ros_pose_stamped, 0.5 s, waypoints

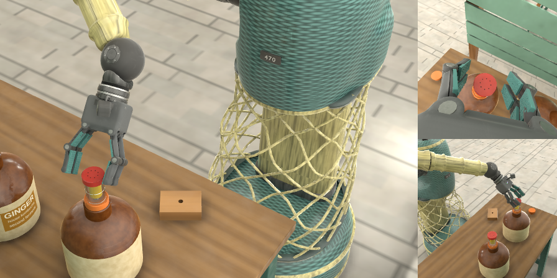R 845 -77 1051, 71 13 -69, 17 -99 -1, 76. Camera 1518 570 1970, -64 -37 -67, -51 86 2
pose: {position: {x: 0.8448, y: -0.0772, z: 1.0505}, orientation: {x: -0.916, y: -0.075, z: -0.392, w: 0.038}}
gripper: {position: 0.0761}

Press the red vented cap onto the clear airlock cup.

pose: {position: {x: 0.8403, y: -0.0772, z: 1.0571}, orientation: {x: -0.916, y: -0.075, z: -0.392, w: 0.039}}
gripper: {position: 0.0759}
